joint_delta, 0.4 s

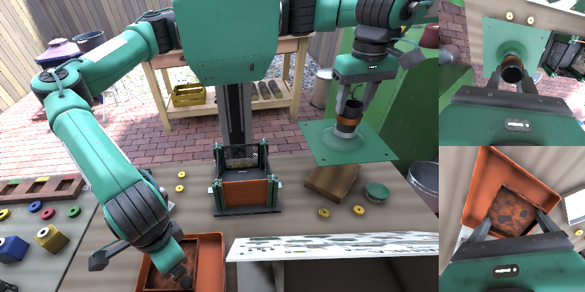R joints 88 25 -102 68 -87 77 -88, 726 -168 905, 0 1 -100, -75 -66 -1, 101. L joints 97 62 -84 124 99 -98 64, 461 275 1085, 0 0 -100, 0 -100 0, 44. Torso joints 654. Base. Camera 912 -6 1392, -75 -8 -65, 0 99 -12

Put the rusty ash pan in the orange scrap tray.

R466489493476485471496503 L502500501500502498500490 B500500500
